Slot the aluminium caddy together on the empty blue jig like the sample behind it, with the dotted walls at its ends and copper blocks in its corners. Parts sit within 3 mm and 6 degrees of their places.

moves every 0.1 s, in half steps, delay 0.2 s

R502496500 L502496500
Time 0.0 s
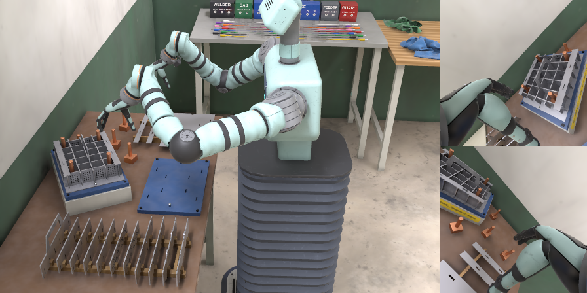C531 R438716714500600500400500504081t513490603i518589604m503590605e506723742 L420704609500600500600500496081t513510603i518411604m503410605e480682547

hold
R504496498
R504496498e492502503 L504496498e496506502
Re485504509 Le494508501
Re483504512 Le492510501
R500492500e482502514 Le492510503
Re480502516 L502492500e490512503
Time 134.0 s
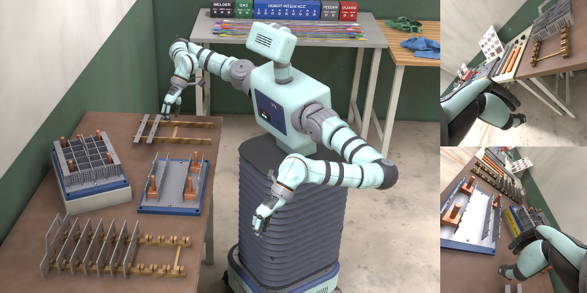C531 R457735684498600500440499420031t513518604i518561605m504561606e460702778 L536749540493600494569509572014t512474605i517448606m504447606e623721573

B492494546
B494496531
B497498516
B498498511
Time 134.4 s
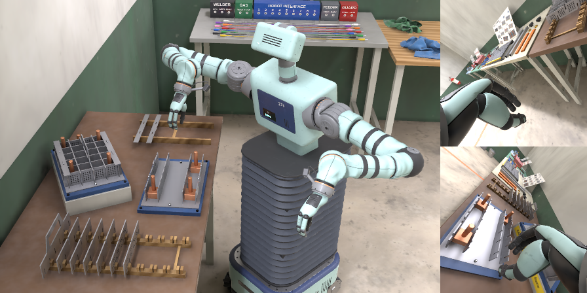C531 R463735671498600500453499412031t513518604i518561605m504561606e450702762 L564749541494600493556509582014t512474605i517448606m504447606e646721589

B497495519
B496492534
B494489548
B492487559
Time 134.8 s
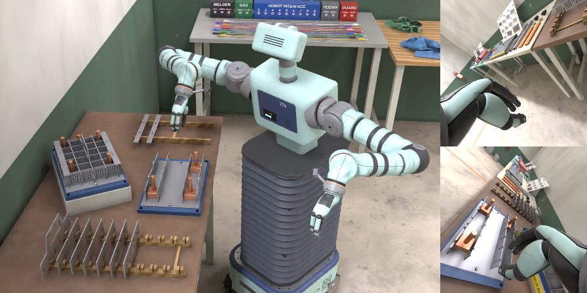C531 R465735666498600500459499409031t513518604i518561605m504561606e447702757 L573749542495600493551508585014t512474605i517448606m504447606e653721595

B491485565
B491485567
B492485565
B493487558
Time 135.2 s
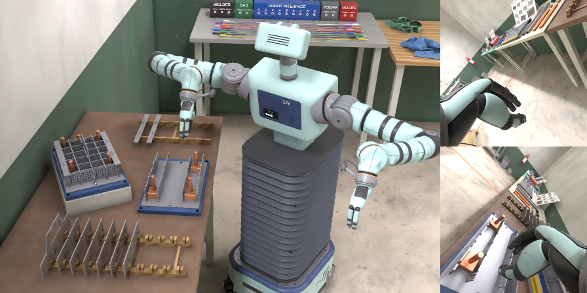C531 R473734653498600499476499403031t513518604i518561605m504561606e439702741 L602749551496600492535509593014t512474605i517448606m504447606e669721616

B494490546
B496493532
B498496516
hold
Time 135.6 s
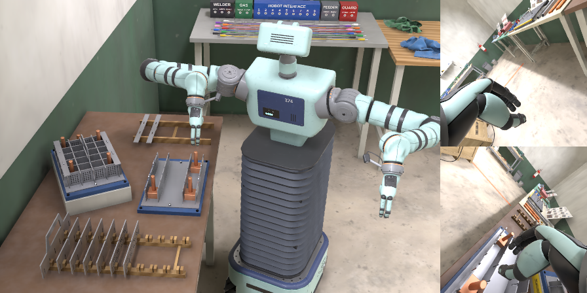C531 R481735643498600499492499400031t513518604i518561605m504561606e434702722 L625749563497600492520509598014t512474605i517448606m504447606e682721639

hold
hold
hold
hold
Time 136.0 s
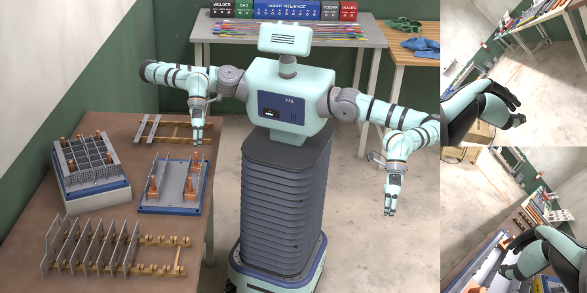C531 R482735642498600499493499400031t513518604i518561605m504561606e434702719 L628749564498600492518509598014t512474605i517448606m504447606e684721644

Re499516492
Re495538485
Re496554477
Re499560474
